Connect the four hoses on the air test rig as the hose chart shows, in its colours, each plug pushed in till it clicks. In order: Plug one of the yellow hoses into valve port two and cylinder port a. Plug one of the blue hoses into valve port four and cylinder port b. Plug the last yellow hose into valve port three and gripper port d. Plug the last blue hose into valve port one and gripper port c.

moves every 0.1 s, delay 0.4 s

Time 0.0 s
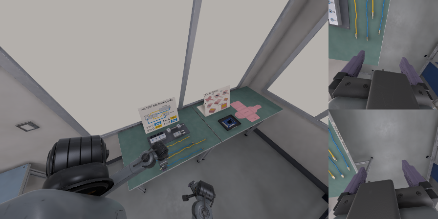C548 R547715264500600500541500409094e507654183 L494698307500600500541500409094e418651258 E565548

hold
B501500502
B504499507
B509498513
B514497520
B518496527
B521496534
B525495539
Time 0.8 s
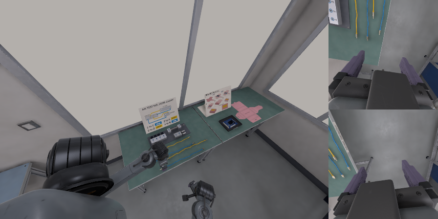C548 R546715264500600500541500409094e506654182 L494698307500600500541500409094e418651258 E565548

B529494545
B533494551
B537493556
B540493560
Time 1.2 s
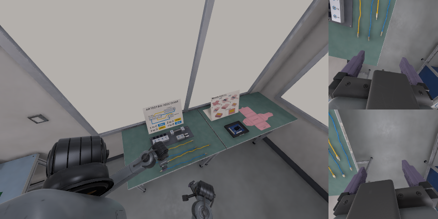C548 R546715264500600500541500409094e507654183 L494698307500600500541500409094e418651258 E565548

B542493565
B544493569
B547492572
B549492575
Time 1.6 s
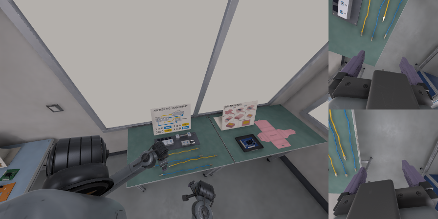C548 R547715264500600500541500409094e504654181 L494698307500600500541500409094e417651258 E565548

B551492578
B552491580
B553491581
B553492582
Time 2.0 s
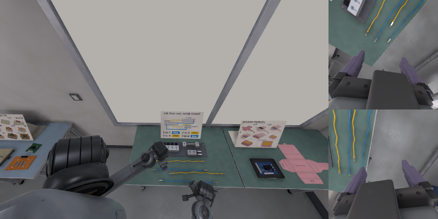C548 R547715264500600500541500409094e503654181 L494698307500600500541500409094e417651259 E565548

B554492583
B554492582
B553491581
B552492580
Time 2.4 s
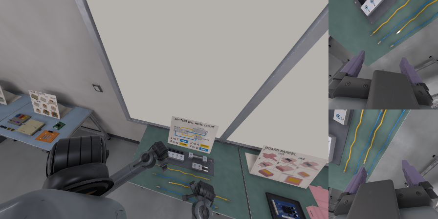C548 R547715264500600500541500409094e503654181 L494698307500600500541500409094e417651259 E565548

B551492578
B549492576
B547492573
B545492569
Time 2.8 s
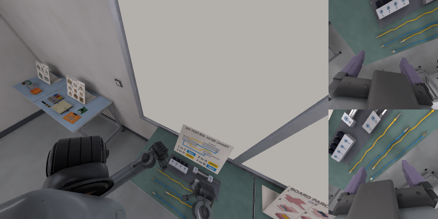C548 R547715264500600500541500409094e503654181 L494698307500600500541500409094e417651259 E565548

B543493565
B540493561
B537493557
B533494552
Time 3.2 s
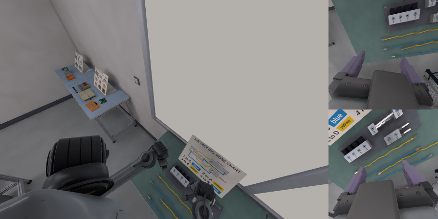C548 R547715264500600500541500409094e504654181 L494698307500600500541500409094e417651258 E565548

B529495546
B526495540
B522495534
B518496527
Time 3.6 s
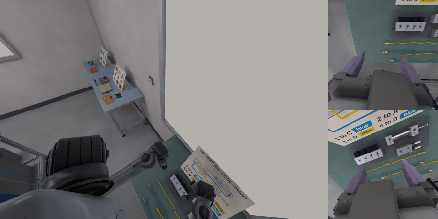C548 R547715264500600500541500409094e507654183 L494698307500600500541500409094e418651258 E565548

B514497521
B509498515
B505499508
hold
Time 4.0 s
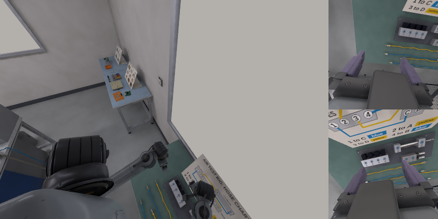C548 R547715264500600500541500409094e507654183 L494698307500600500541500409094e418651258 E565548

hold
hold
hold
hold
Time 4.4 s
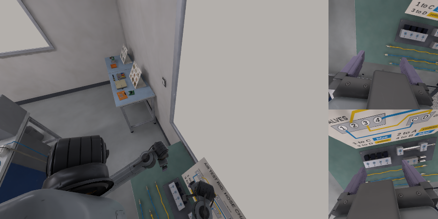C548 R547715264500600500541500409094e507654183 L494698307500600500541500409094e418651258 E565548

R500502500 L500502500
R500508500e500508500 L500508500e500508500
R500516500e500517500 L500516500e500517500
R500520500e500521500 L500520500e500521500
R500518500e500520500 L500518500e500520500
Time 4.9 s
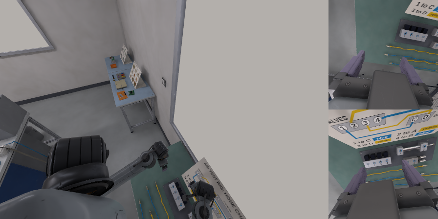C548 R547716264500600500541500409094e507654183 L494699307500600500541500409094e418651258 E565548

R500512500e500514500 L500512500e500514500
hold
hold
hold
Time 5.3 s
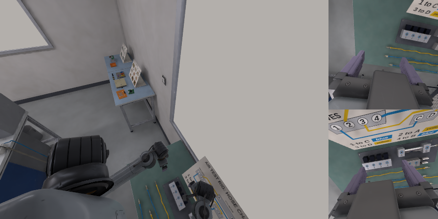C548 R547715264500600500541500409094e507654183 L494699307500600500541500409094e418651258 E565548

E488504
E464511
E431521
E400531
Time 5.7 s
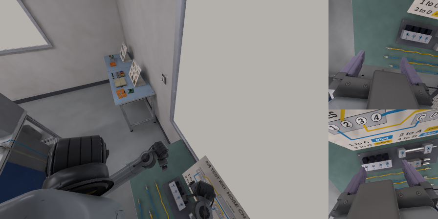C548 R546715264500600500542500409094e507654183 L494698307500600500542500409094e418651258 E565548

E375539
E361544
E359545
E369542
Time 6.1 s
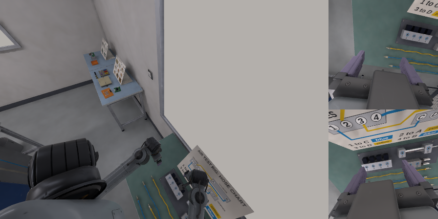C553 R537714276500600500562500422094e518653187 L475697304500600500563500422094e414650238 E551553

E390535
E421525
E455514
hold
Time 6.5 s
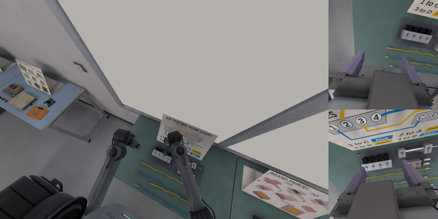C565 R501710294500600500598500478094e542649213 L435693278500600500598500478094e428646188 E512565

hold
hold
hold
hold
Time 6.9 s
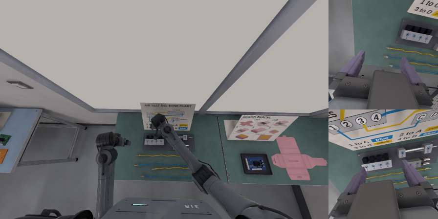C569 R489709294500600500600500498094e546648223 L428693265500600500600500498094e439645175 E500569

hold
R508504495500500500460 L503507498500500500460
R518509489500500500460 L507515496500500500460
R528515481500500500460 L511522493500500500460
R533517478500499500500 L512527492500501500500
R537519476499496499500 L514530491499504501500
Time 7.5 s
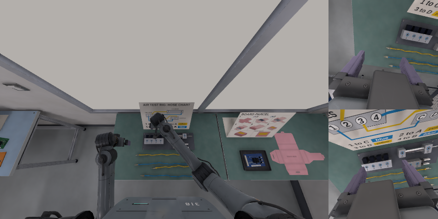C569 R491710293500600500600500499094e547649223 L429695264500600500600500499094e440645174 E500569

R538519476497491497460 L515530492497509503500
R536518477494484494460 L513529492495517506500
R533518479492477492472 L513527493493523507460
R533517480491474491500 L512526493491525508460
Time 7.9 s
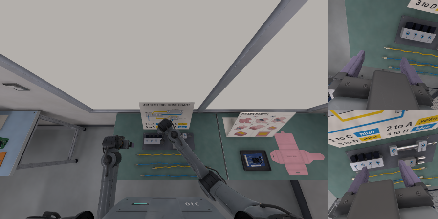C569 R506718282501600499600499504060e556651211 L434707260498600498600502495089e437644171 E500569

R533517479491474491500 L513527493491526508472
R533517479491474491500 L512527492491526508500
R533517479491473491500 L512526492491526508500
R533517480491474491500 L512526493491526508500
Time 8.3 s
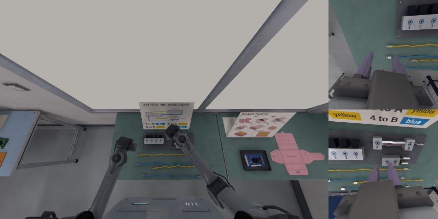C569 R520725274513599491594491534024e564651208 L439718257486599491593510465038e418644179 E500569

R532518480491474491500 L513527493491526508500
R532519479491474491500 L512527493491526508500
R532520479491474491500 L511527493491526508500
R530521480491474492500 L511528493491526508500
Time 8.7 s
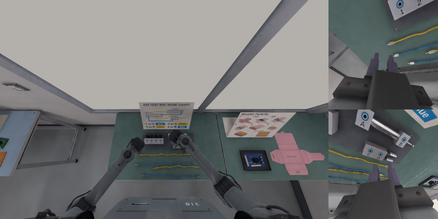C569 R534733264531594487570486570024e573650209 L444730254468594487570514430025e409646195 E500569

R528523482491475492500 L510528495492525508500
R524524485492477492500 L507525496493522507500
R517524489494480494500 L505522497493519506500
R511520492495485495500 L503517498494515504500
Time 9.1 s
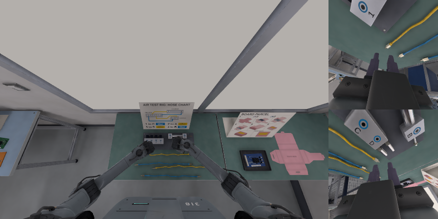C569 R548742255548587491535491593024e582648214 L449743250451587491534509406025e413648211 E500569

R507514495496490497500 L502511500496510503500
R502507498498495499500 L500505500498505501500
R500502500 L501501500500502500500
R499500500500500500500
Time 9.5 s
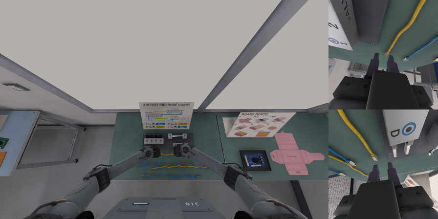C569 R557752250559580499504498600024e582647222 L452752249441581499504502400025e422649222 E500569

hold
R500500498 L501500497
R500500486 L504501485
R501500476500500501500 L506501475499500499500
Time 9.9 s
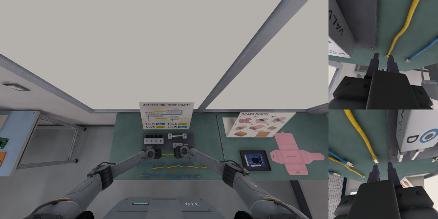C569 R557754249560580500499500600024e581647224 L452754249440580501499500400025e424649223 E500569

R501501481 L505500480
R500500495
hold
R500500500
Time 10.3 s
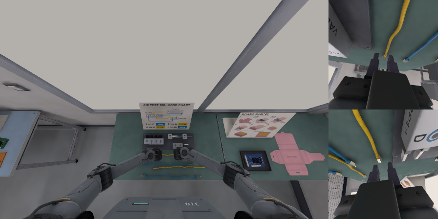C569 R557754244560580500499500600024e583647221 L453754243440580500499500400025e423649220 E500569

hold
hold
R495499503500499500500 L495499502
R490498504 L490498504
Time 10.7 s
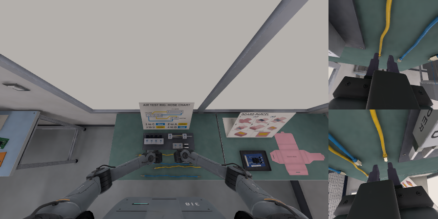C569 R557754242560580501499500600024e583647221 L454754242440580500499500400025e423649220 E500569

R485499505 L484498505500499500500
R485501506 L482501506
R489509505 L487509504
R495515503 L494515503501500500500
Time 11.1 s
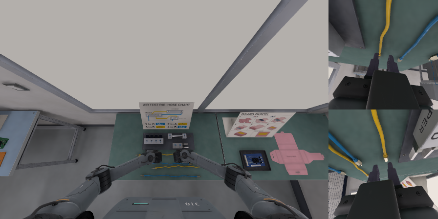C569 R555753243559580501498500600024e582647221 L452753243440580500499500400025e421649220 E500569

R499514501 L499515501
R500511500 L500511500
L500506500
R499502500
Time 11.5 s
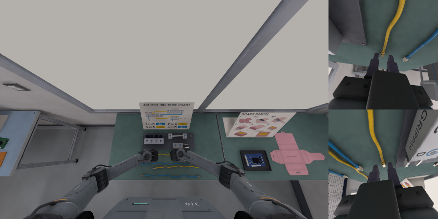C569 R550757245560580501498500600024e575648224 L446757245440580500500500400025e420649221 E500569

hold
hold
R499502500500500501476 L500501500500500499475
hold
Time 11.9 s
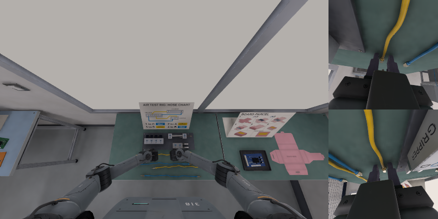C569 R550760245560580501498500600024e572648225 L446760245440580500500500400025e422649222 E500569

hold
hold
hold
hold
hold
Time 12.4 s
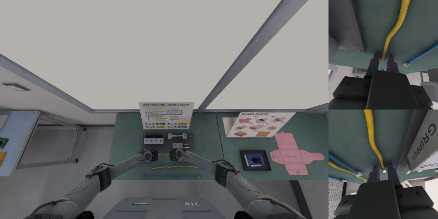C569 R550760245560580501498500600023e572648225 L446760245441580500500500400013e422649222 E500569

hold
R500497500501501501500 L499498500501499499500
R499489501502502503500 L500490501503497497500
R498479503505506507500 L501482502506494494500
R497473504510510512500 L502477503510490489500
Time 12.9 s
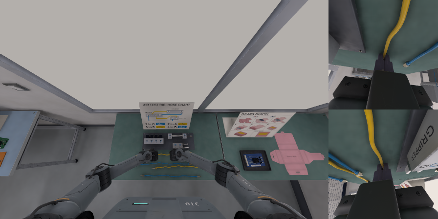C569 R550760245560580501498500600005e572648225 L446760245441581500500500400005e422649222 E500569

R495468505513513515500 L503473502513487485500
R493465506514515518500 L503470503515485483500
R490464508515516519500 L503468504516484482500
R488466509516517519500 L505468504516484481500
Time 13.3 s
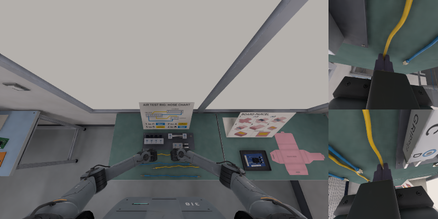C569 R549753246553585502505494600005e585646221 L447754245447585502507507400005e411647218 E500569

R481471511516517519500 L508470505516484481500
R475477514516516519500 L512472506516484482500
R470484516515516519500 L517476508516483482500
R467491517515516519500 L523483509516483481500
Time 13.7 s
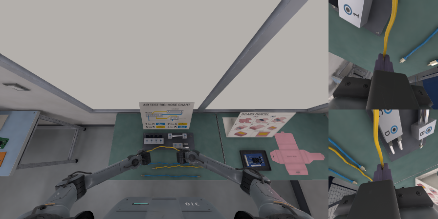C569 R545736250527595515536475590005e604638217 L449739247473595515538525411005e391638213 E500569

R466497517515516519500 L526491510516484482500
R468500519516516519500e478505526 L527498512517484482500
R470502521516516518500e473510518 L526503517517484482500
R472504525516516518500e470514507 L521506522516484482500
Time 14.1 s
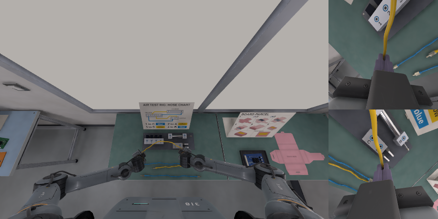C569 R532728256506594534564471571005e607633228 L456728250494594534566529431005e384632219 E500569

R476506528516516519500e470516498 L515508526516484482500
R483509531516516519500e471516492 L509510528517484482500
R490511531515515517500e472515489 L506511527516485483500
R494512528513514515500e472514487 L504511524513487485500
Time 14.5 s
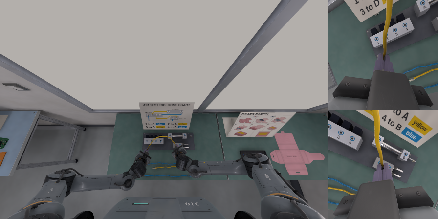C569 R519729266492583555586478545005e596637235 L467729257508583556588521457005e392638218 E500569

R496513522509510511500e476510490 L502512519509490489500
R497514516504504505500 L501512513504495495500
R499511510 L501509508
R500505505 L501505504
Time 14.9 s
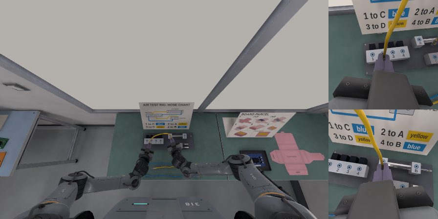C569 R513734280487565575598495521005e584644231 L470733269512564576598503481005e402644215 E500569

hold
L500500499
hold
hold
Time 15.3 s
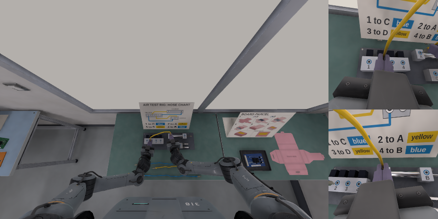C569 R512738285487561578599499517005e579646230 L471737273512561579599500486005e407646215 E500569

R499502500500500501500 L499502501
R498504501501500501500 L499505502
R499505500 L500506501
R500506499 L501507500
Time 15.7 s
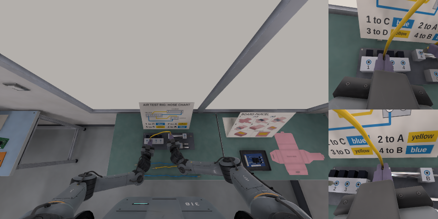C569 R512738285487562578599499517005e579646230 L471737273512561578599500486005e407646215 E500569

R501508499 L501508499
R500509498 L500509498
R500511496 L498511496
R501512494 L499512494
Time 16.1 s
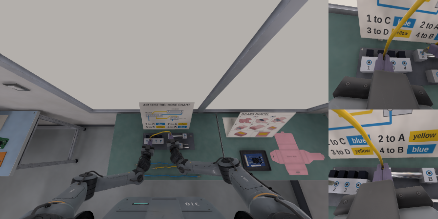C569 R512740285487561578599500517005e577646229 L471740274512561578599500486005e409646214 E500569

R502513494 L499513493
R501513494 L499513494
R501508496 L499508496
R500504498 L500504498
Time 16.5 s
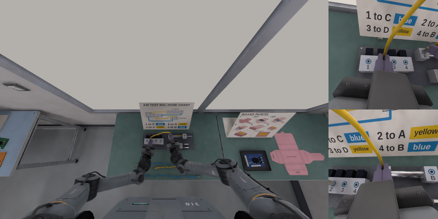C569 R512743284486560579599500517005e574648227 L471742273512560579599499486005e412647213 E500569

R500500501 L500500501
R499496503 L500497503
R499497503 L500498503
L500499502
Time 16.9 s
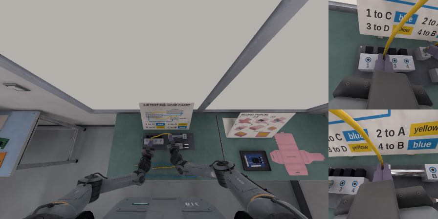C569 R512744284487559580599500517005e573648226 L471743273512559580599499486005e412648213 E500569

hold
hold
R499500501500500500519 L500500501501500500519
hold
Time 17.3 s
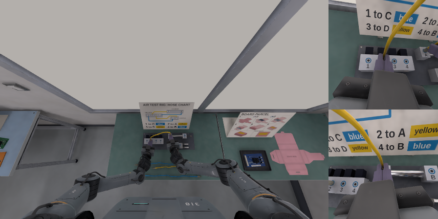C569 R512743285487561578599500517005e575647228 L471742274512561578599500486005e410647214 E500569

L500500501
hold
hold
R501500500
